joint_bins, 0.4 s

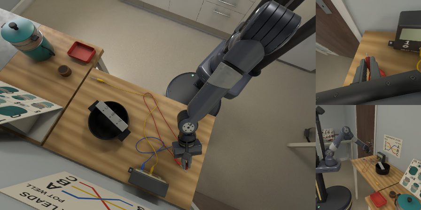R joints -4 45 86 71 35 80, 633 161 100, 46 58 -68, 76 -65 -4, 11. Torso joints 498. Base. Camera 696 -11 751, -27 -14 -95, -67 74 7

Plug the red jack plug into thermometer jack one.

138 146 113 139 97 189 0 128 128 128 128
